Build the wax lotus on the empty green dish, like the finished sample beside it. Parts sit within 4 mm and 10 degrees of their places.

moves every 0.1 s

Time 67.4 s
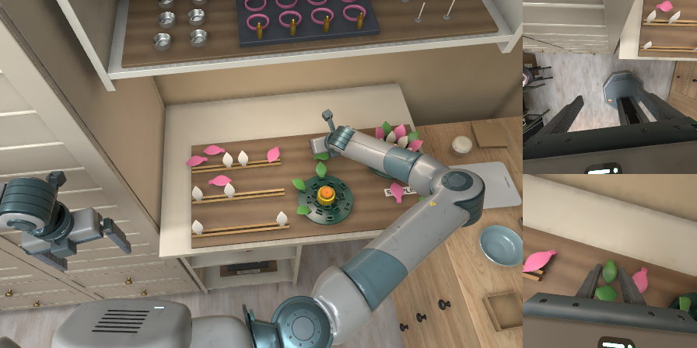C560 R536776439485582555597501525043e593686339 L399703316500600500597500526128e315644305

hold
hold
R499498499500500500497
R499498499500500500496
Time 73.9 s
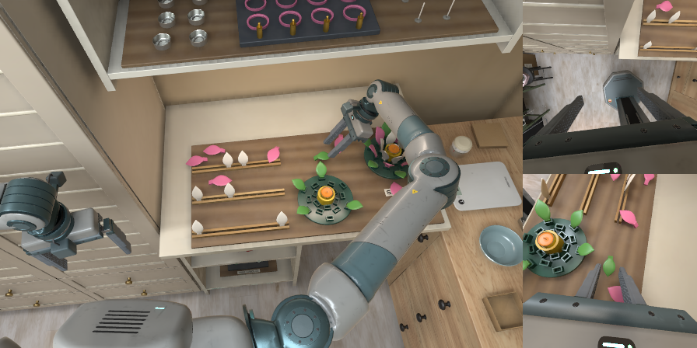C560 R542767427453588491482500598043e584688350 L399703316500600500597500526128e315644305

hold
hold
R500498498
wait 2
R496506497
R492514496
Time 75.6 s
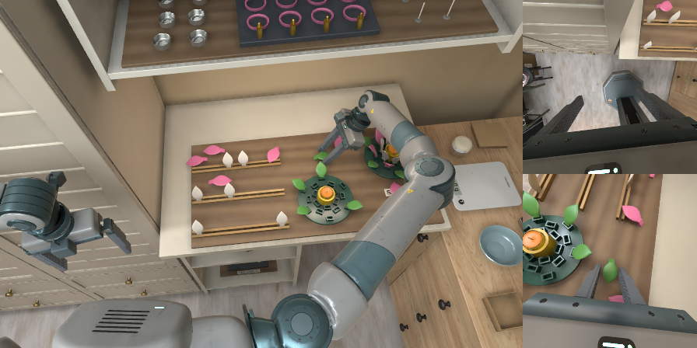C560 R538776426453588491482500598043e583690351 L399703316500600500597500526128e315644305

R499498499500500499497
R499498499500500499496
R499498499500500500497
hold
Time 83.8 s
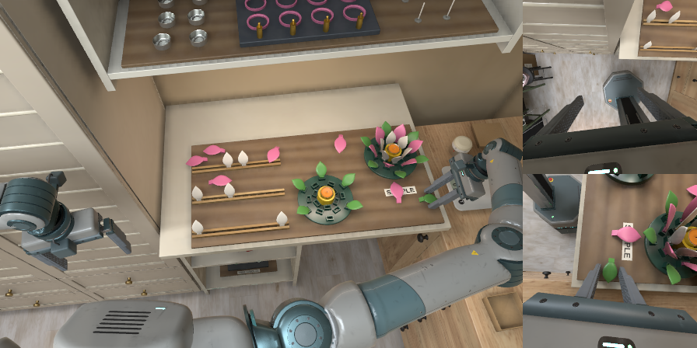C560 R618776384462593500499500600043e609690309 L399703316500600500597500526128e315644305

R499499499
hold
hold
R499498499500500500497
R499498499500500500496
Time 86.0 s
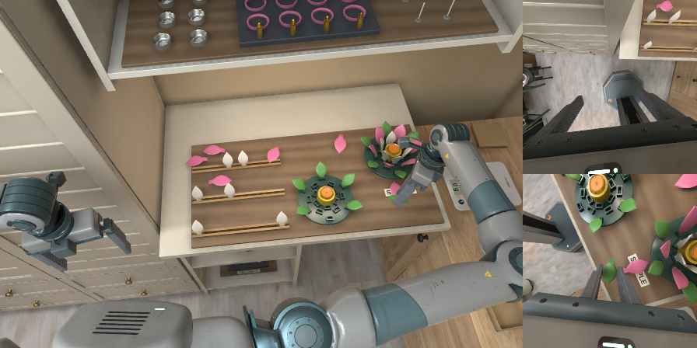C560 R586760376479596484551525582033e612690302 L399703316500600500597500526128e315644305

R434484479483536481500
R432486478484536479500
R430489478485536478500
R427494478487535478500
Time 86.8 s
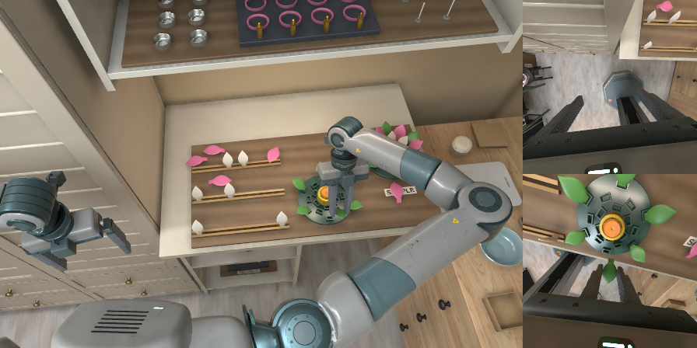C560 R542759365503592461599503515033e599682331 L399703316500600500597500526128e315644305

R488518495
R496509497
hold
hold
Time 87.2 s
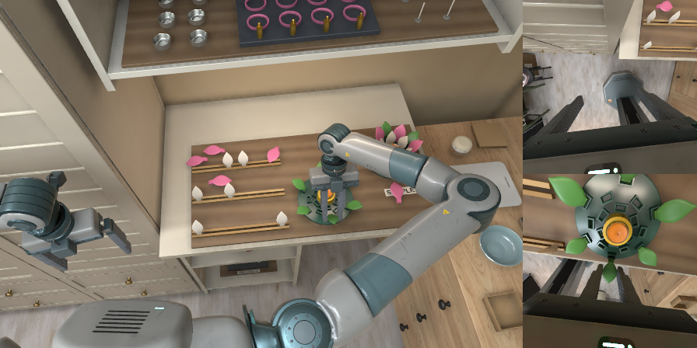C560 R539765364504591460599500510033e597683334 L399703316500600500597500526128e315644305

hold
R499500500499501500500
R500503500497502500500
R500507500
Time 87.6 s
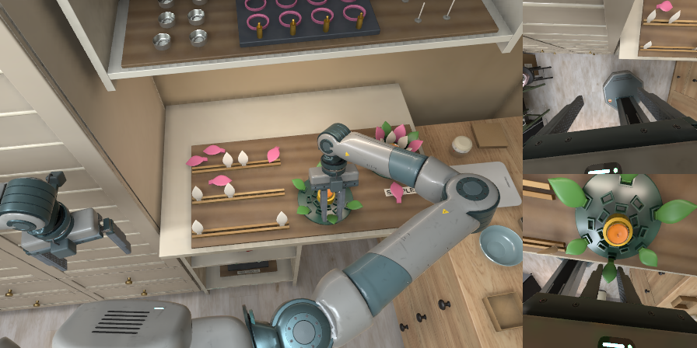C560 R539765364504591458600500509033e597683335 L399703316500600500597500526128e315644305

R500511499
R499510498
R499508498
R499504499
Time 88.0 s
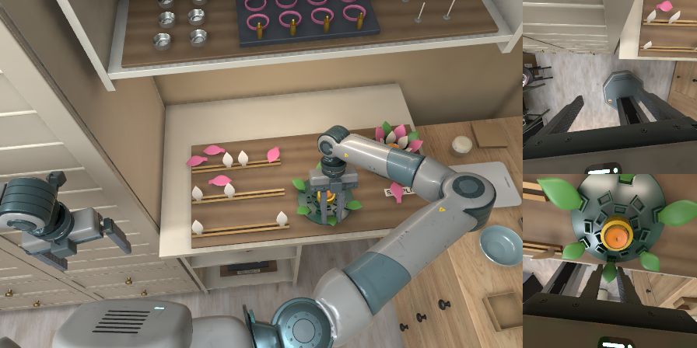C560 R539769364503590457600500508033e596684336 L399703316500600500597500526128e315644305

hold
hold
hold
R499499499500501499516
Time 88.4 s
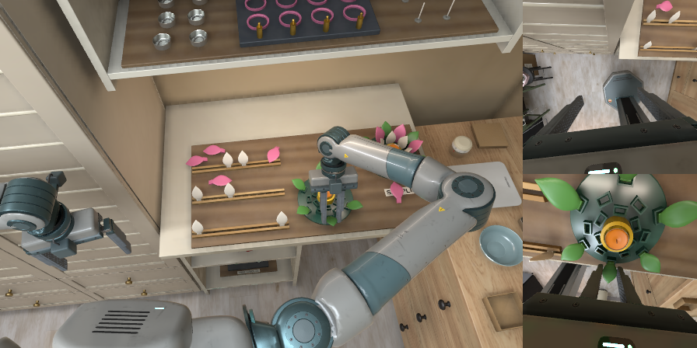C560 R539769364503590457600500508033e596684336 L399703316500600500597500526128e315644305

hold
hold
R500499499500500500500
R500498499
R500494501
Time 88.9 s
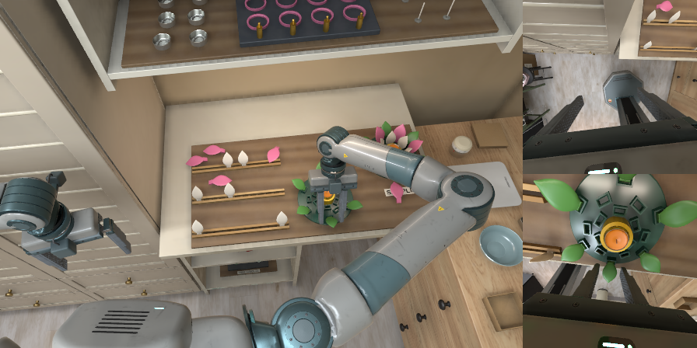C560 R539769364504590457600500508049e596684336 L399703316500600500597500526128e315644305

R499487503
R500472507501500500500
R502458511
R511445514502500500500
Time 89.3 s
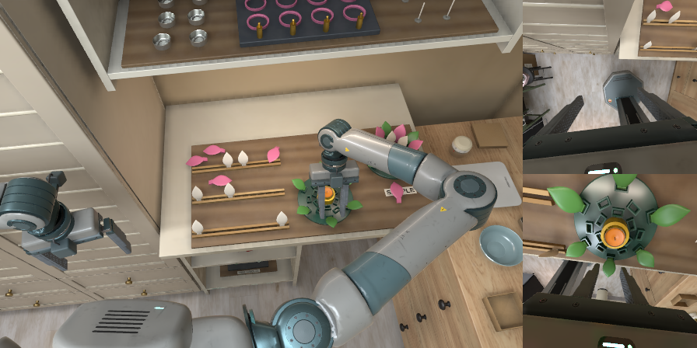C560 R540762366503590457600500508049e596682336 L399703316500600500597500526128e315644305

R521440516503501500500
R533442519503501500500e508486487
R543449523503501500500
R551460527503501500500
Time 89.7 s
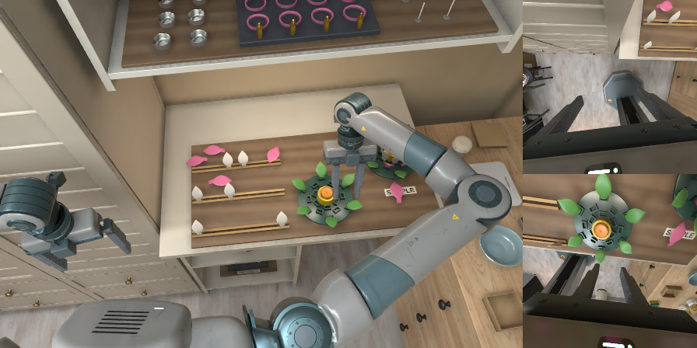C560 R549743373503592461600500507049e599678331 L399703316500600500597500526128e315644305

R557472530503501500500
R561487532504501500500
R562501532504501500500
R561517531504501499500
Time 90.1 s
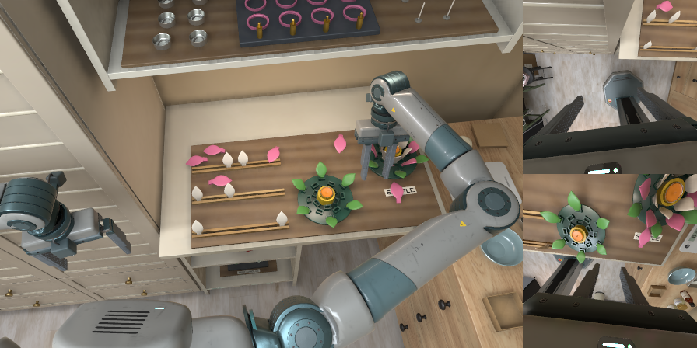C560 R570736383501593465600501505049e601678328 L399703316500600500597500526128e315644305

R558530529504501499500
R551543525505500499500e497505506
R544552521505500499500
R533557515
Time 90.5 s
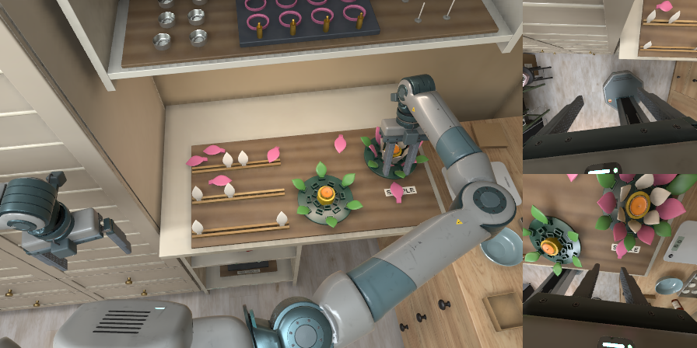C560 R588749392500595468600501504049e600680329 L399703316500600500597500526128e315644305

R524557509504500499500
R513545503
R506530499
R502514498
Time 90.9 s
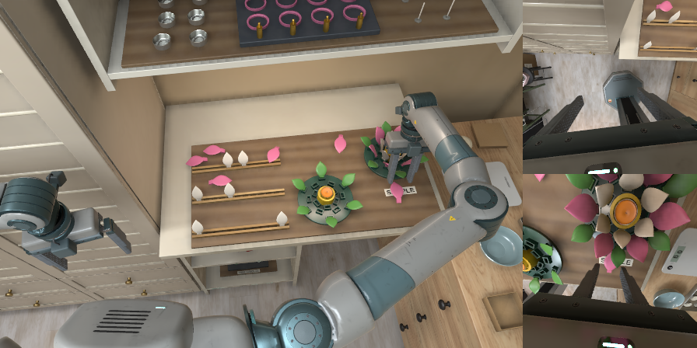C560 R594765394501596471600500504049e600684330 L399703316500600500597500526128e315644305

hold
R499501498
hold
hold
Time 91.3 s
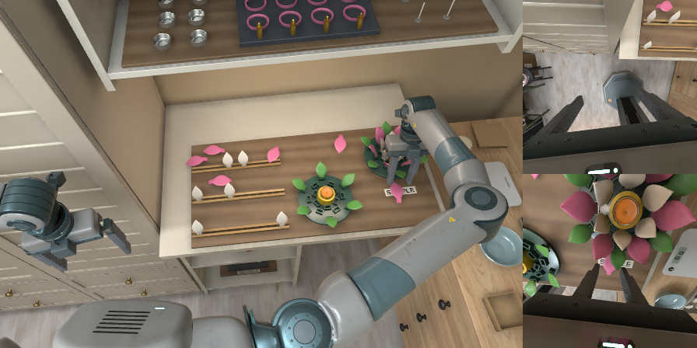C560 R594767394501596471600500504049e600685330 L399703316500600500597500526128e315644305

hold
R500507496501501500500
R501515494
R501520492
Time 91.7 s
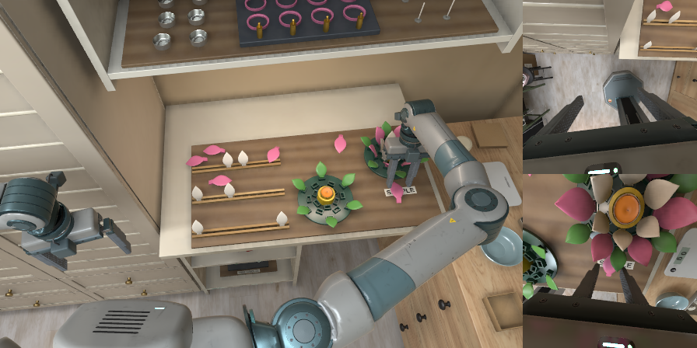C560 R595770393501596472600500503049e600685329 L399703316500600500597500526128e315644305

R501520492
R500516494
R500512495
hold
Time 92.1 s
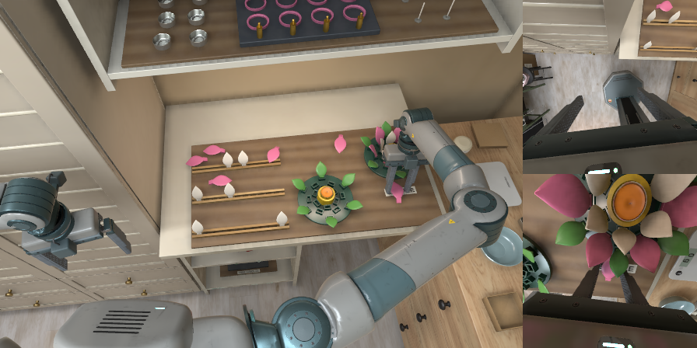C560 R595776391501596472600500503049e601687328 L399703316500600500597500526128e315644305

hold
hold
R499499499
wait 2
R499498499500500500497
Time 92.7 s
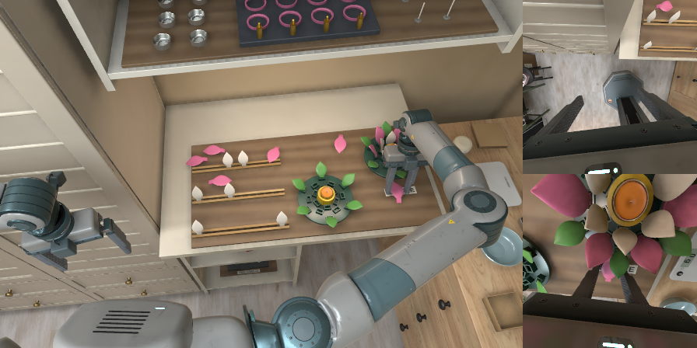C560 R595777391501596472600500503048e601687328 L399703316500600500597500526128e315644305

R499498499500500500496
R499498498500500500497
hold
R500499499501500500497
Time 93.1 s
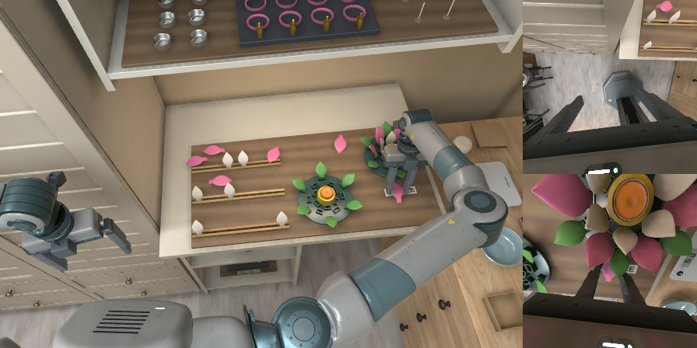C560 R595777391501596472600500503040e601687328 L399703316500600500597500526128e315644305

R500499499
R500499499500500500497
hold
R499497497
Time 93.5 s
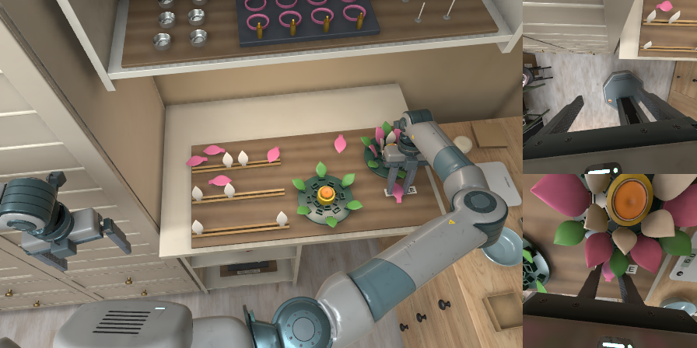C560 R595777391501596472600500503039e601687328 L399703316500600500597500526128e315644305

R500493493
R493484490503499502500
R481473488507496505500
R465465491514493509500
